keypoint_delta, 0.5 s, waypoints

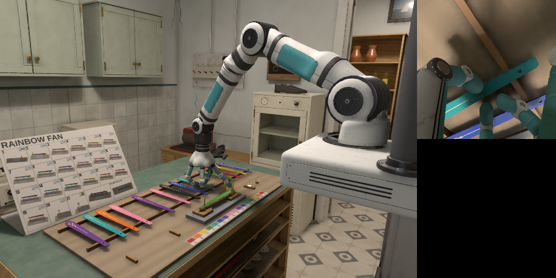R -17 451 1156, 0 100 0, -57 0 -82, 24, tips 0 -20 133, 113 -37 129, 12 16 133, -12 16 133, -112 -36 129. Base. Camera 480, 0 21 98, 100 -2 0

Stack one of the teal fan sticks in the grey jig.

R500507500494500490507500509t500506498i497501502m497495498r504494498l502501502 B500500500
